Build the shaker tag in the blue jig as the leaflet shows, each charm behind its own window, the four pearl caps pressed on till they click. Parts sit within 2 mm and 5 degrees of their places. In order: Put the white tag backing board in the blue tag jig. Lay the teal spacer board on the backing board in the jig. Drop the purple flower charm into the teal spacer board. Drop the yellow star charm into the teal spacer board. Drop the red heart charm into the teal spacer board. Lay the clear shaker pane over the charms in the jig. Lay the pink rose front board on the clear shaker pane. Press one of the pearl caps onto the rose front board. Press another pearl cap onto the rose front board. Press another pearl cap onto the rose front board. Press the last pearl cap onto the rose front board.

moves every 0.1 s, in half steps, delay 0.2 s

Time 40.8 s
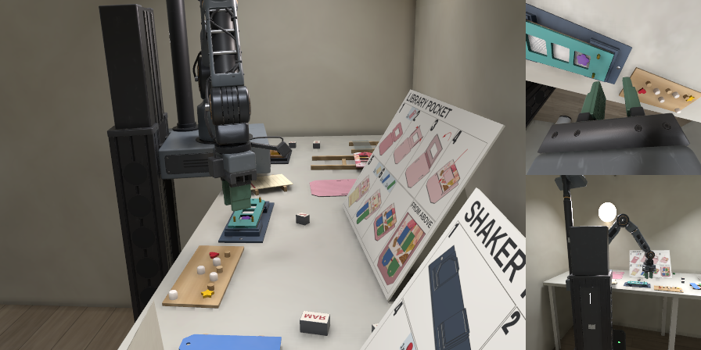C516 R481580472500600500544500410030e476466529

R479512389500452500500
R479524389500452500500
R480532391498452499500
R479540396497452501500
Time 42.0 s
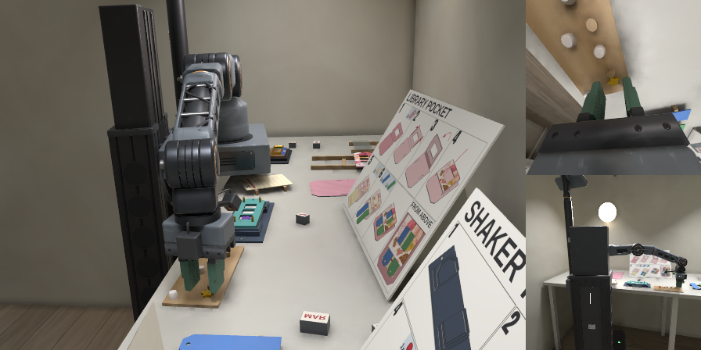C516 R471593419500600501596500472030e471520500

hold
R502502501
R502506504500498500500
R502510504
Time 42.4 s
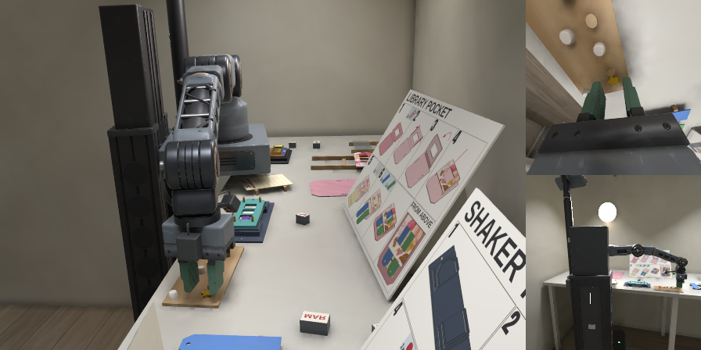C516 R470593418500600500596500473030e471521500

R502514504500498500500
R501514503
R500510500
R500506500
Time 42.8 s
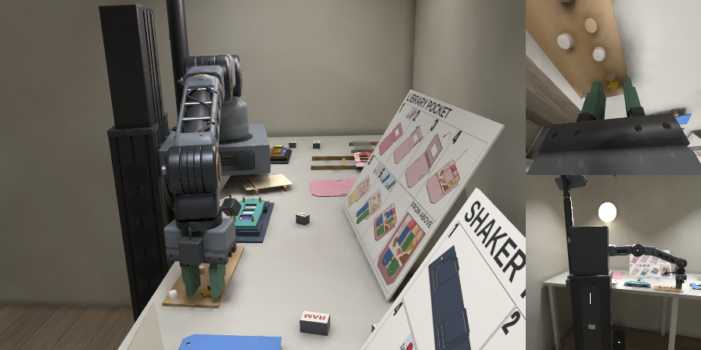C516 R471595419500600500597500474030e471521500

R500504500
hold
R500502500500500500497
hold
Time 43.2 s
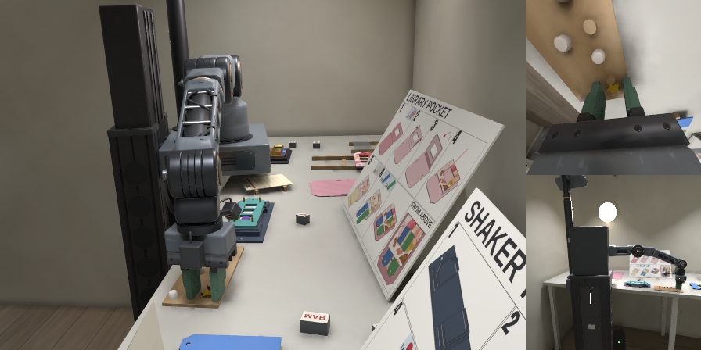C516 R471596419500600500597500474030e471522500

hold
hold
hold
R500500500500500500497
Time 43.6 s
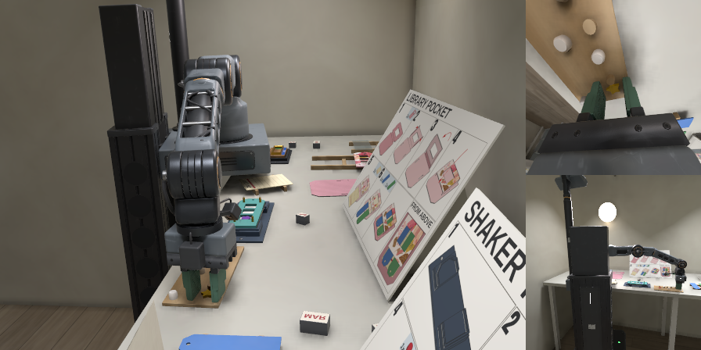C516 R471597419500600500597500474028e471523500

hold
R499500502500500500497
hold
R500498500500500500497
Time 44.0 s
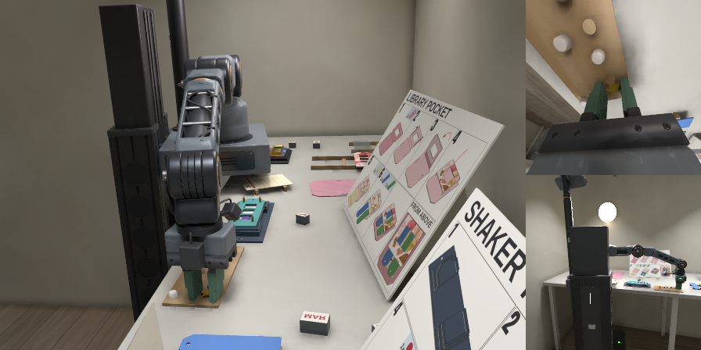C516 R471597419500600500597500474021e471523500

hold
R500500500500500500497
hold
R500500500
hold
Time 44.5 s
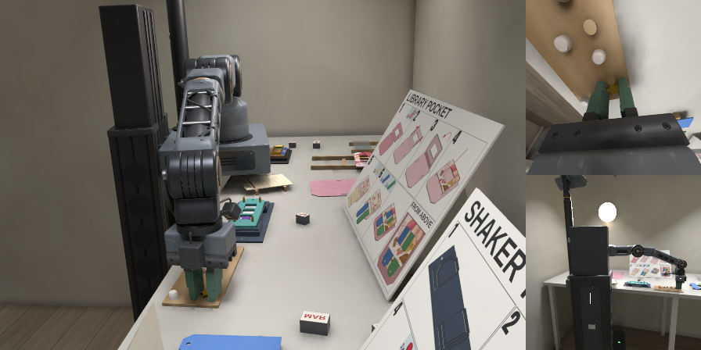C516 R471597419500600500597500474019e471522500

hold
R500486500
R501472503
R505458519501506498500
R510452541501512498500
R516448566500516500500
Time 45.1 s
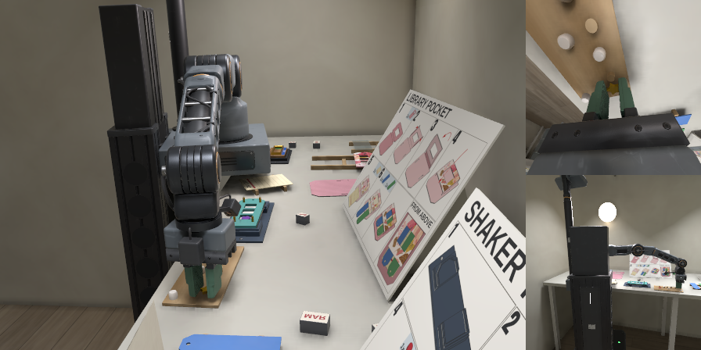C516 R471594419500600500597500474019e471520500

R519450587500518500500
R518456600502520501500
R518464605502520501500
R520478606502518501500
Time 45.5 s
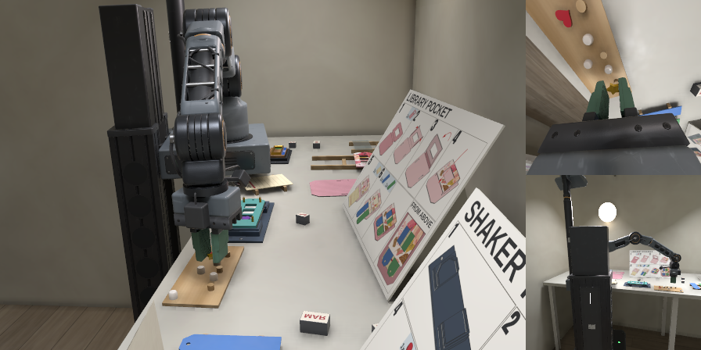C516 R473585429500600500594500466019e472495506

R520488609503518499500
R519496610503520499500
R519504610502520501500
R520512609502518501500
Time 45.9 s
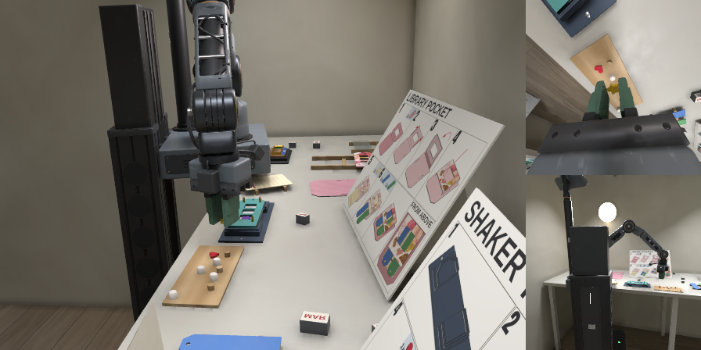C516 R478579453500600500588500452019e474476519

R519516608501518498500
R520520606501518498500
R518522600502518501500
R516524585502514501500
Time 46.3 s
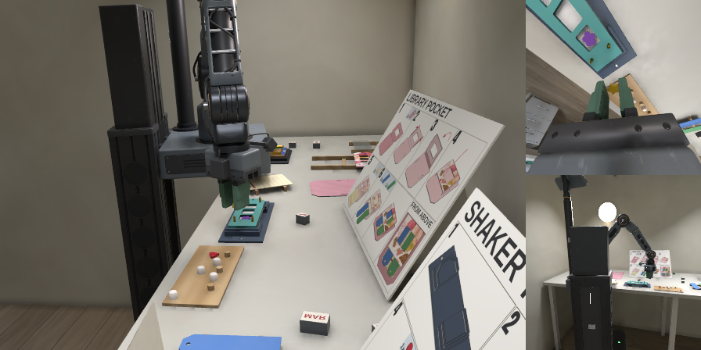C516 R482581476500600500580500441019e476466530

R512524568500512500500
R510522546500508500500
R505518526502506501500
R503518511
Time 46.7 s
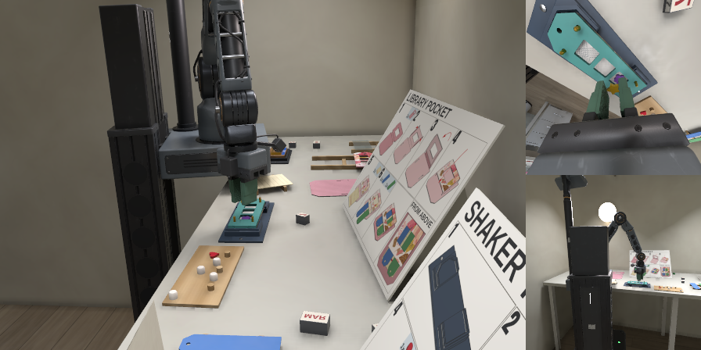C516 R485585493500600500574500433019e478462535

R500518504501500498500
R500516500
R500512500
R500510500
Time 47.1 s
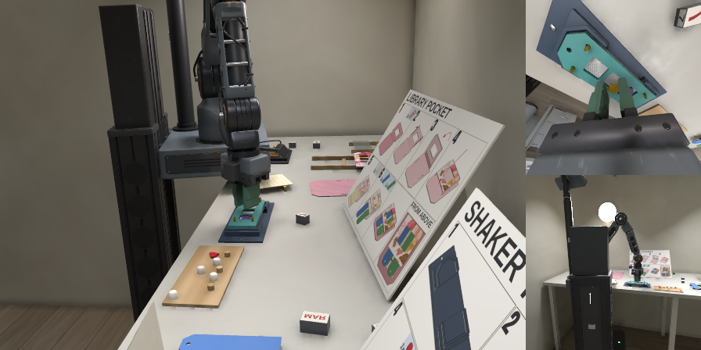C516 R486590498500600500572500430019e479463533

R500506500
hold
hold
R500502500
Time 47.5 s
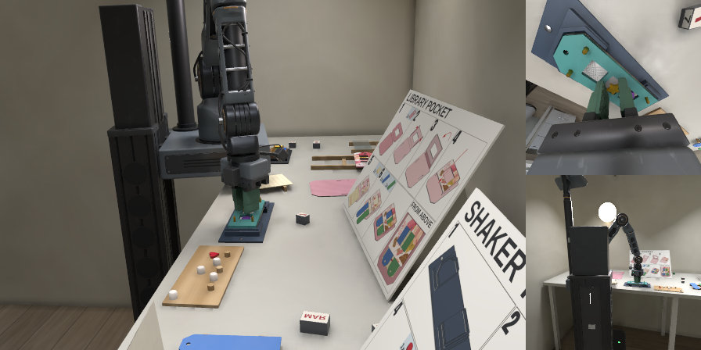C516 R486592498500600500572500430019e479465531

R500504500
R500504500
hold
hold
R500500500500502500506
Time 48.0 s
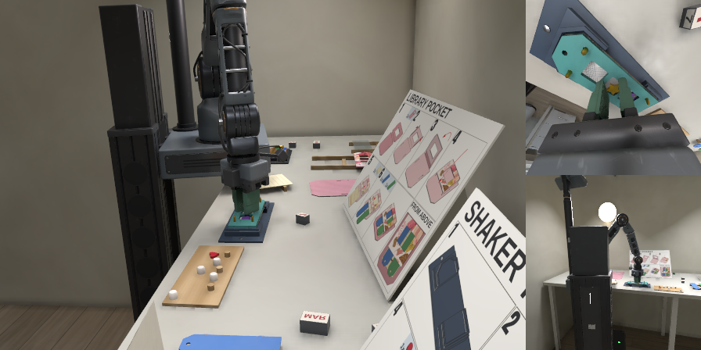C516 R486592498500600500572500430019e479465531

hold
hold
hold
hold
hold
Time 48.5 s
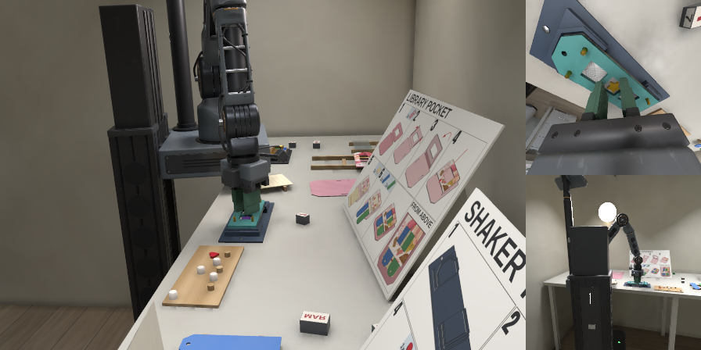C516 R486592498500600500571500430025e479465531

R500486500
R499472497499502502500
R494460487499514502500
R489458472500530500503
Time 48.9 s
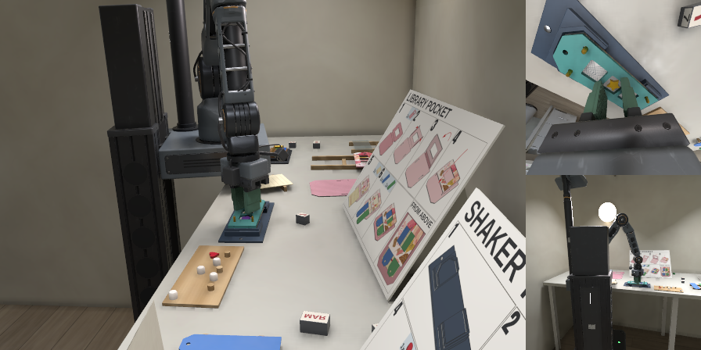C516 R486591498500600500571500430025e479464532

R480462448501546498500
R473472429501554498500
R469488417502558501500
R468502415502560501500
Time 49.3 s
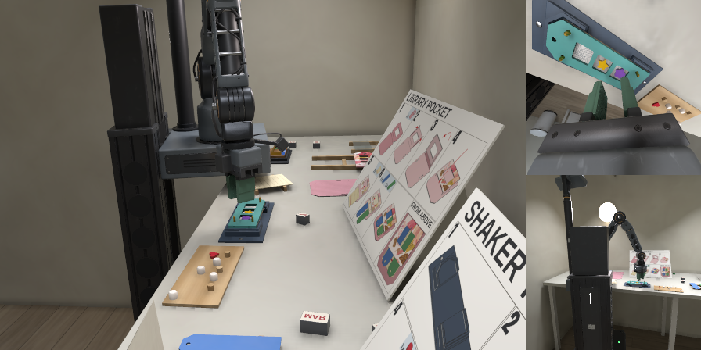C516 R483582490500600500552500414025e477461536

R469516417500560500500
R470526418498560499500
R472534424500558500500
R472536427500556500500
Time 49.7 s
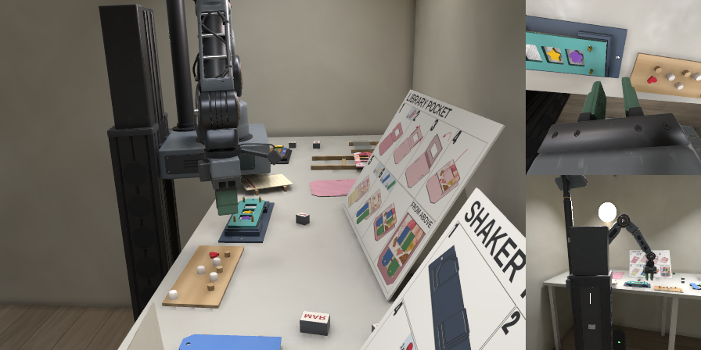C516 R477583475500600501516501401028e474467527

R474534439499548502500
R478528451499540502500
R485520467497528501500
R490514478498518499500
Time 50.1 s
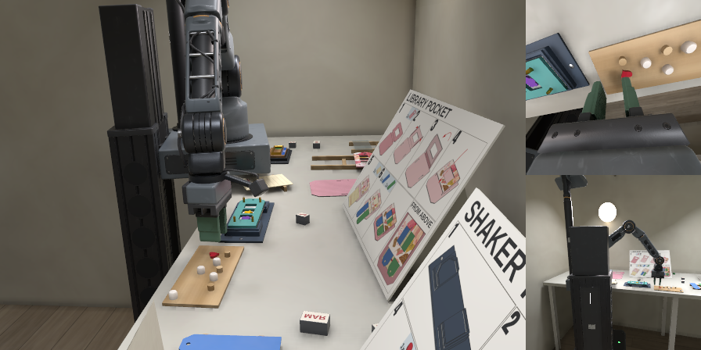C516 R470591459500600501473501404028e471478517

R495506490
R498502496500502500500
hold
hold
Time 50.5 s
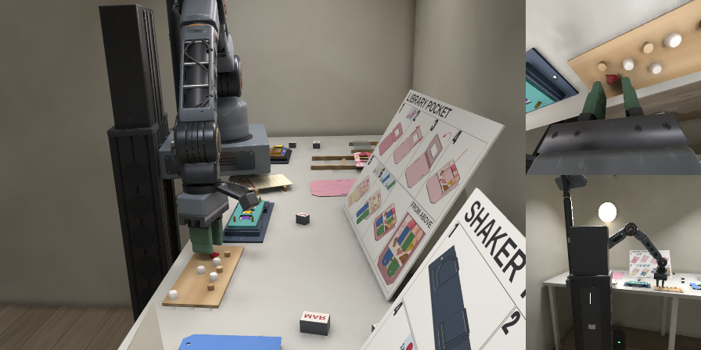C516 R468593454500600500462500407028e470483513

R502502501500506500500
R504504500500514500500
R506510501500518500500
R506514499500516500500
R503514499500510500500
